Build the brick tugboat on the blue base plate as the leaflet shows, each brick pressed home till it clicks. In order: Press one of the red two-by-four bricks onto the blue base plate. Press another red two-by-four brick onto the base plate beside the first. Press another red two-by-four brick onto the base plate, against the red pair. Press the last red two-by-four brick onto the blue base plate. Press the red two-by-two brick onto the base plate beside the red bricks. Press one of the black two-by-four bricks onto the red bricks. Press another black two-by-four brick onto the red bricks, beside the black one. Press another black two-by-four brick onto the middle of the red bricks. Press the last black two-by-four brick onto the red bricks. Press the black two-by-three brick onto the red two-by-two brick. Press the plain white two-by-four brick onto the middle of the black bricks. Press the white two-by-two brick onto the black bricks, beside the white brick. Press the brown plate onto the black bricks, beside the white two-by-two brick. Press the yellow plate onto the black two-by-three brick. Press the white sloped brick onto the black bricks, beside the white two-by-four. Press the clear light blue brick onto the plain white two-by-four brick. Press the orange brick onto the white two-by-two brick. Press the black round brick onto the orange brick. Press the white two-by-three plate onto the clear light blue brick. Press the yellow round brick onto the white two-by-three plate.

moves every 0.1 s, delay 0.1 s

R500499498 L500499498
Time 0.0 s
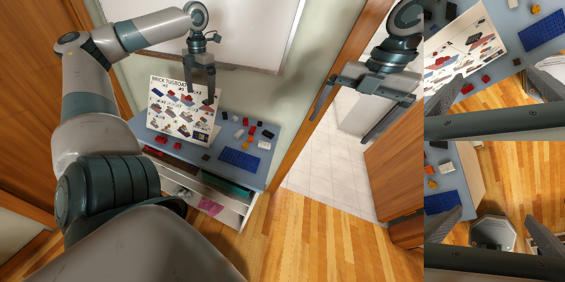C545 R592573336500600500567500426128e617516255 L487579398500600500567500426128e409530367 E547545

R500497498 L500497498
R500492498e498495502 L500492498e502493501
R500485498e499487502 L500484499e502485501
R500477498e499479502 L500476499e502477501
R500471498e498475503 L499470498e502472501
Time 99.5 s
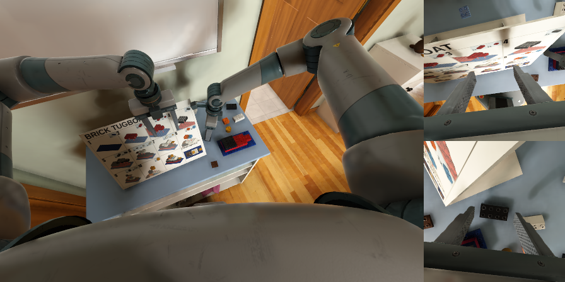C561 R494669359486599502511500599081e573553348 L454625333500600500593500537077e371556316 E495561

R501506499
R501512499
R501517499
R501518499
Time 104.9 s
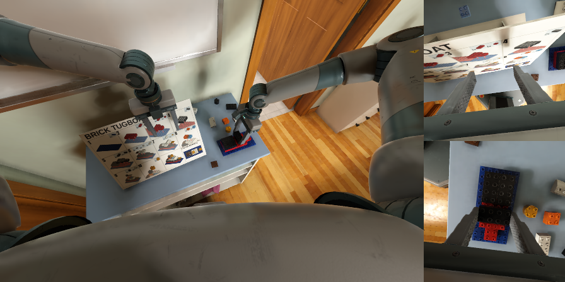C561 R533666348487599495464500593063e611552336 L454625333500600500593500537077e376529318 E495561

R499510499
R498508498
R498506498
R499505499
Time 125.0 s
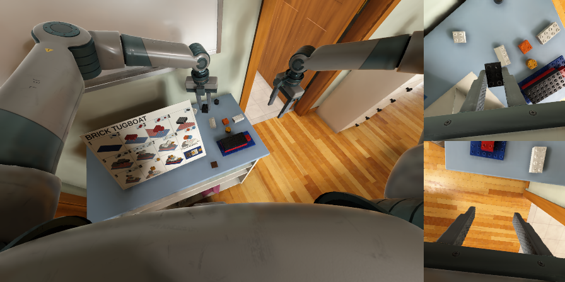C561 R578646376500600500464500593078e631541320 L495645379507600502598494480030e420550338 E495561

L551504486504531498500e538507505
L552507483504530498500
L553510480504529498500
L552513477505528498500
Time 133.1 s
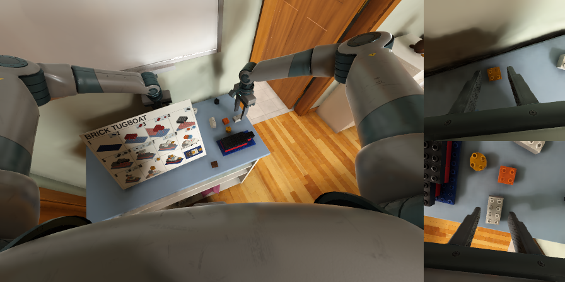C561 R539669389500600500455500589057e595557342 L431668393492595529596500527052e383560323 E495561

L498504500
hold
hold
hold
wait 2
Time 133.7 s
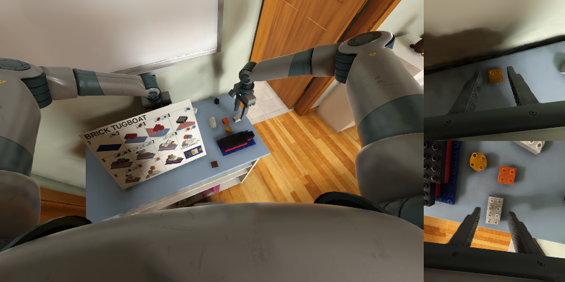C561 R539669389500600500455500589057e595557342 L430669394491595530596500529052e383561323 E495561

L501499499
L502499499
hold
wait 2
R500505498500499500500
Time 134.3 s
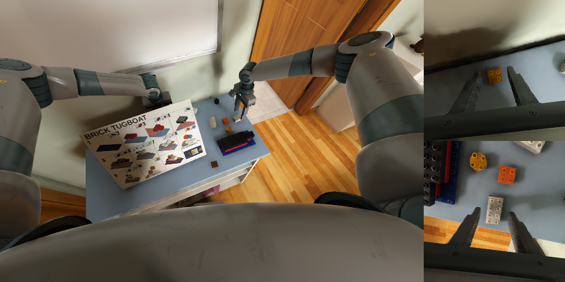C561 R539669389500600500455500589057e595557342 L431669394491595530596500529052e383561323 E495561

R500512498
R500517498
R500518499
R500515499
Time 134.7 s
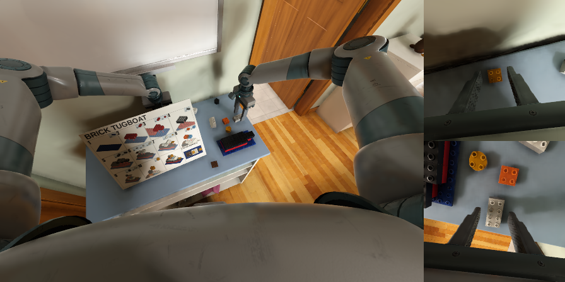C561 R539675389500600500454500589057e594561342 L431670394491595530596500529052e383561323 E495561

R500511499e493508501
hold
R501502499
hold
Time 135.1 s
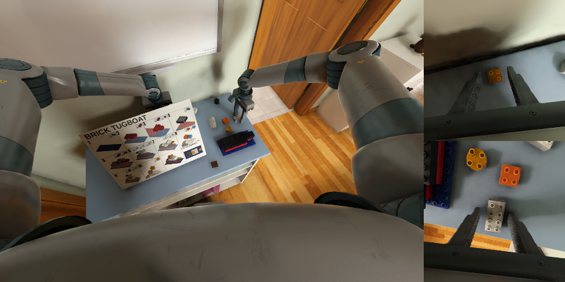C561 R539677389500600500454500589057e593562342 L431669394492595530596500529052e383561323 E495561

hold
R500499499500500500460
R500499499500500500460
R500499499500500500460
R500499499500500500490
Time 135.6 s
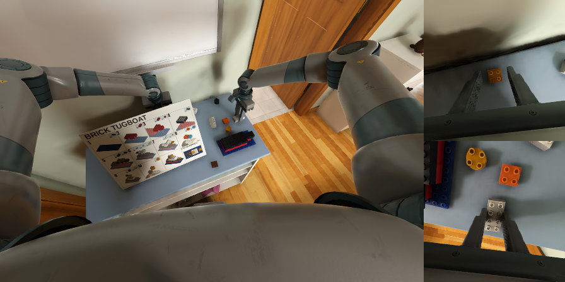C561 R539677389500600500454500589031e593562342 L431669394491595530596500529052e383561323 E495561

R500499499500500500490
R500499499500500500490
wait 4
R499489498
R499478497500498501500
R499465493501493501500
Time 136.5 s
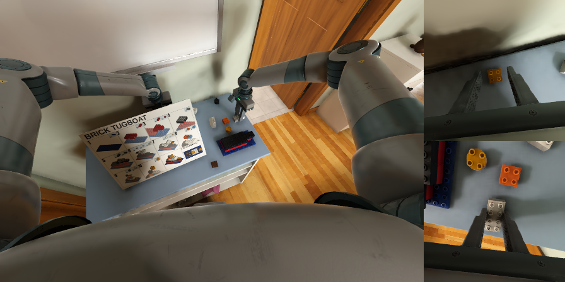C561 R538673388500600500453500588031e594560342 L431670394492595529596500529052e383561323 E495561

R499460486500487500500e511474499
R497465477500478500500e513475497
R496474470499470500500e511481497
R495485465499465500500e509488497
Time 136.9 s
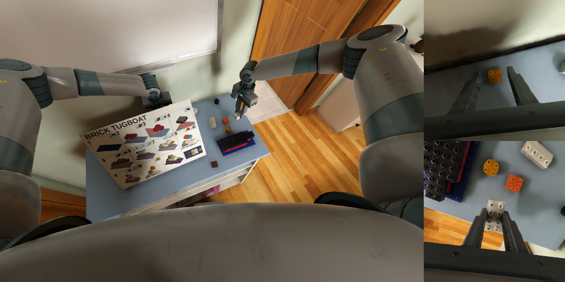C561 R537663381499600500431499572031e599552341 L431670394491595530596500529052e383561323 E495561

R494492463500463500500e506492498 L500500499
R494496463500463500500
R495498462500463500500
R494497463500463500500
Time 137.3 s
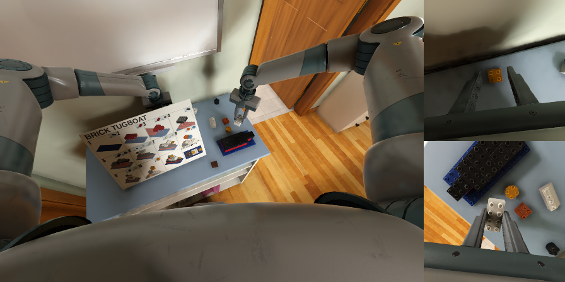C561 R535661370500600501408499540031e602549340 L431670394492595529596500529052e383561323 E495561

R494497463500463500500
R494497463500463500500e498494501
R495498463499463500500
R495499466499466500500
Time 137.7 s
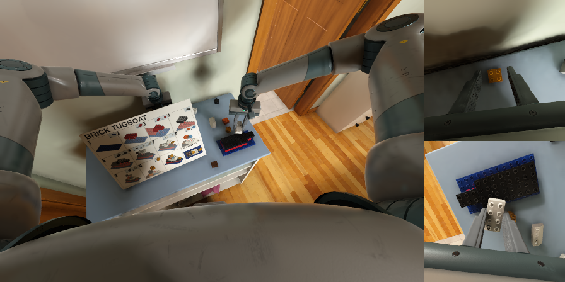C561 R533660357499600501400499496031e603546340 L431670394491595530596500529052e383561323 E495561

R496502470499470500500
R496505477500478500500
R497507483500484500500e499511500 Le502501501
hold
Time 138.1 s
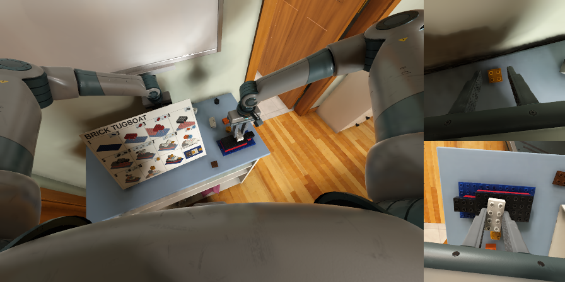C561 R532662349500600500406500465031e602547340 L431670394491595530596500529052e383561323 E495561

R500503495
hold
R500499499
hold
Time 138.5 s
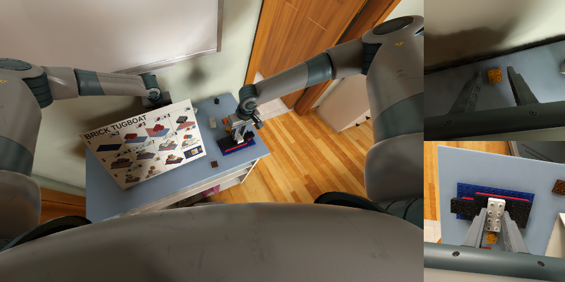C561 R532663348500600500407499464031e603549340 L431670394491595530596500529052e383561323 E495561

hold
R500501500
R500504501500500499500
R500505500
R500505500
R500504499
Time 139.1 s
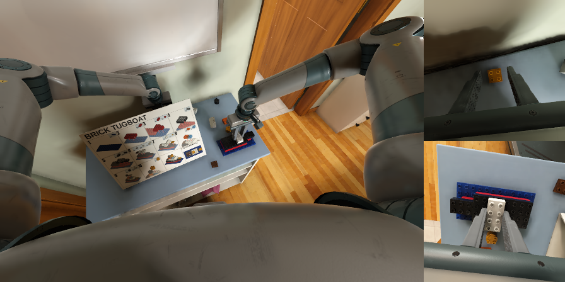C561 R532664348500600500407500464031e602550340 L431670394491595530596500529052e383561323 E495561

R500504499
R500506499
R500508499
R500511499
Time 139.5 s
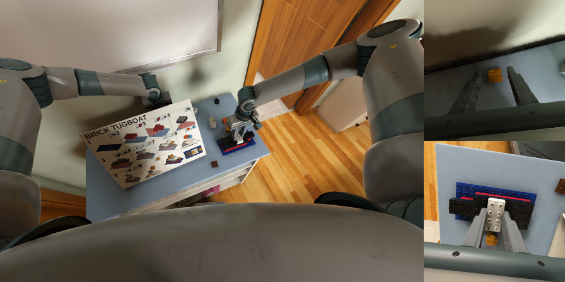C561 R532665349500600500407500464031e602551340 L431670394491595530596500529052e383561324 E495561

R500515499
R500515499
hold
hold
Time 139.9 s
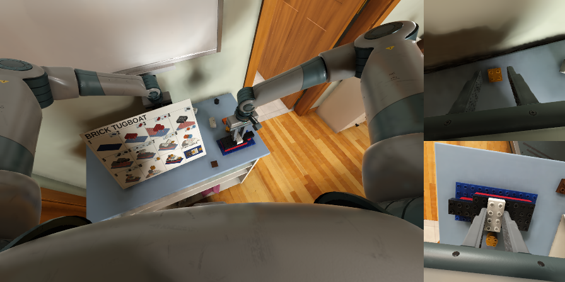C561 R532666350501600500407501464031e601552341 L431670394491595530596500529052e384561325 E495561

R500506499 L497497497499503500500
R500501499 L494494492497507501500
R500500499 L489490488496511501500
R500500499500500500515 L487487484495515502500
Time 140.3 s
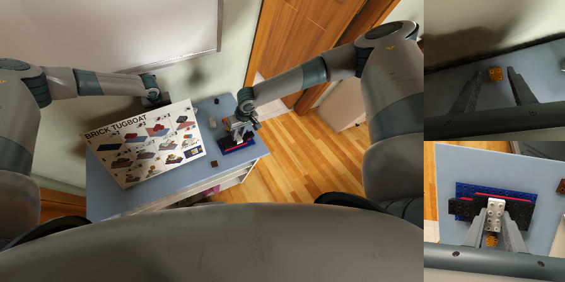C561 R532666349501600500407501464031e601551340 L429668392493596528598501522052e381559322 E495561

L485485482494516501500
R500498498 L485485481494517501500
R500489498 L485485480494516501500
R498480500 L486485479494516500500
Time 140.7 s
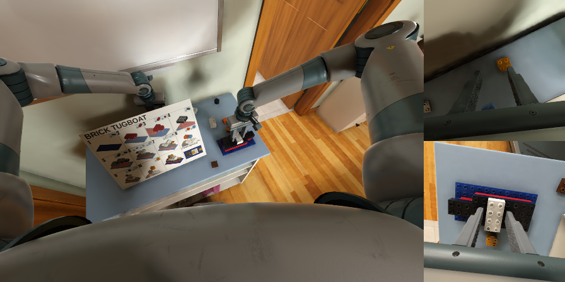C561 R532666349501600500407501464046e602551340 L424663386496597522600503502052e374554318 E495561

R490474509501503500500 L486484477494515500500e485486489
R478474519502506500511 L487483475494514500500
R465482531504510500500 L489482472493511499500
R455493539505512500500 L490481469493508499500
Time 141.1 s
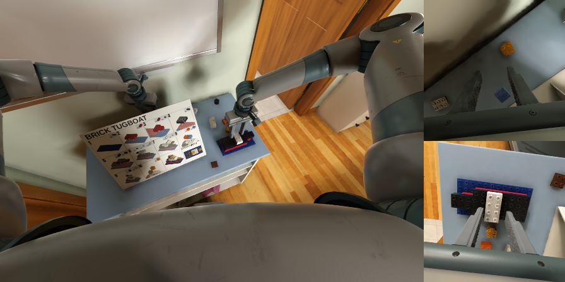C561 R525659354501600502405501469057e597547342 L419659378500599516599503485052e368551313 E495561

R450502544505514499500 L493476468493503498500
R448506546506515500500 L496471468493498498500
R448508546506515500500e441515512 L498465472494492498500e489480488
R448508546507515501500e439516510 L500459476495486499500
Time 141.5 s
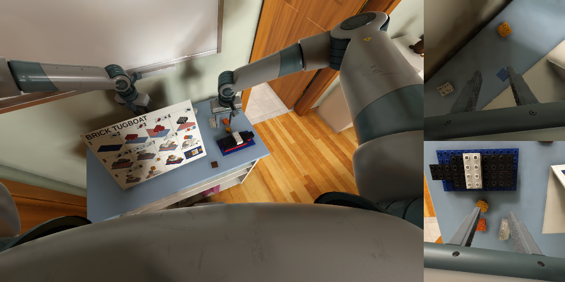C561 R510660368502600507401503484057e579551347 L417652368502600509599500484052e362545307 E495561

R448509547507515501500e440517506 L501453483495480500500
R448508547507515501500e440520502 L501450490495477500500
R449508547507515501500e436522499 L501451497495476500500
R450510545507514501500 L500458501496478500500
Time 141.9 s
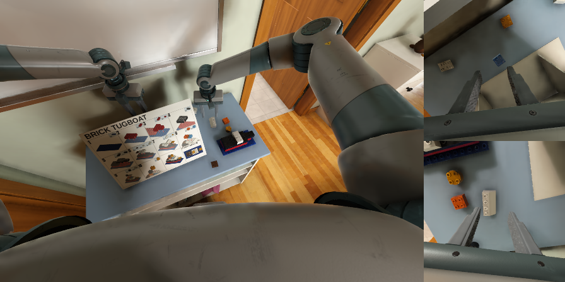C561 R492662385504599513400503502057e558556349 L417635363501600504600498507052e360535304 E495561

R454510542506513502500 L500470503497482501500
R460510537506511502500 L500482503498487501500
R471511528505508502500 L501492501498492501500
R481511519504506501500
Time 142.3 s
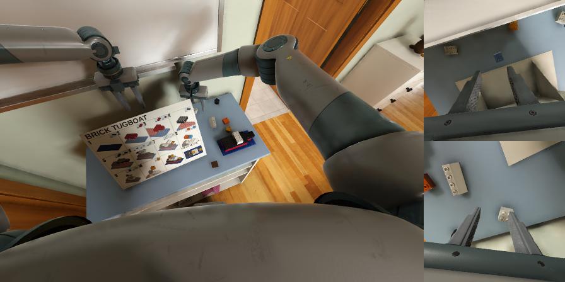C561 R475667400505598518402501519057e539565346 L417625364500600500596500528052e362531305 E495561

R490508510
hold
hold
hold
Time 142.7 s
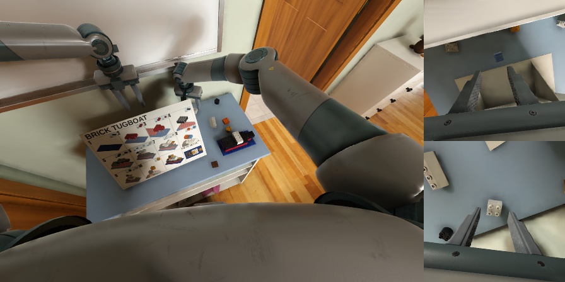C561 R473669402505598520402501522057e534568344 L417625364500600500596500529052e362531305 E495561

hold
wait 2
R503498499
hold
hold
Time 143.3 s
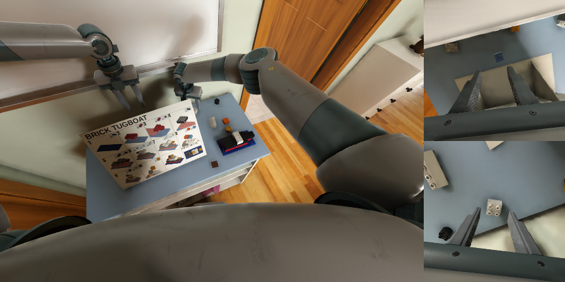C561 R473669403505598520402500522057e534567345 L417625364500600500596500529052e362531305 E495561

R501499499
R501499499
hold
R501500499
R501505499
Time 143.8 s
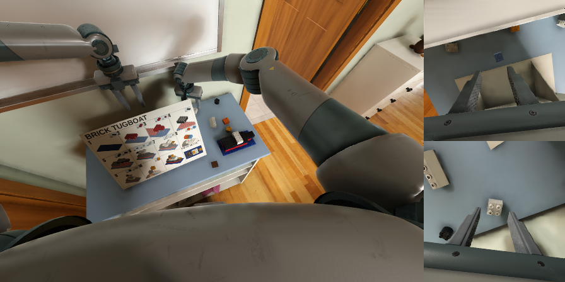C561 R473669403505598520402500522057e534568345 L417625364500600500596500529052e362531305 E495561

R501511499
R501516499
R501518498
R501515499
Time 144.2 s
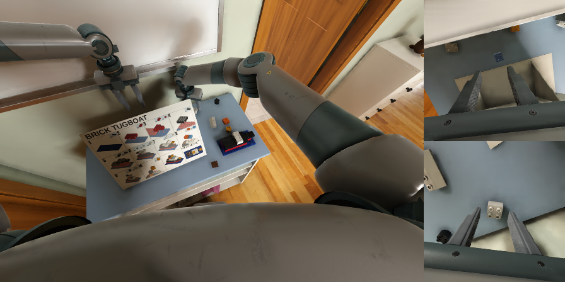C561 R473674403505598520402501522057e532572343 L417625364500600500596500529052e362531305 E495561

R501511498
hold
hold
hold
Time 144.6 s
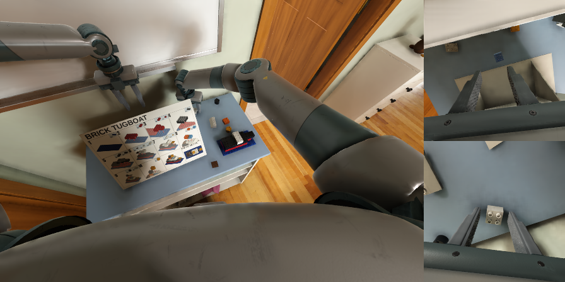C561 R473677403505598520402500522057e531574342 L417625364500600500596500529052e362531305 E495561

R501499499501500500460
R501499499501500500460
R501499499500500500460
R502498499500500501490
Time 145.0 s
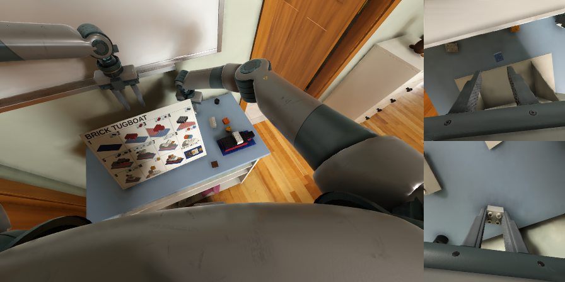C561 R473677403505598521402500521031e531574342 L417625364500600500596500529052e362531305 E495561

R502498499500500501490
R502498499500500500490
R501498499500500500500
hold
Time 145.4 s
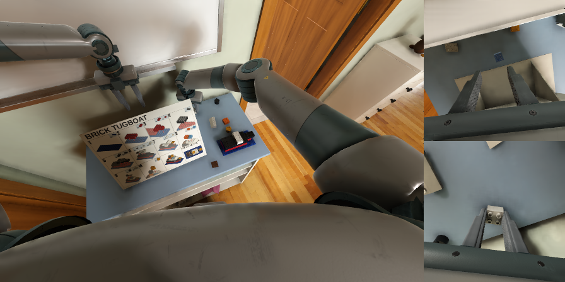C561 R473677403505598520402500522031e532574342 L417625364500600500596500529052e362531305 E495561

R501499498
hold
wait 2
R503489497500501500500e500492502
R506480494500502500500e509483506
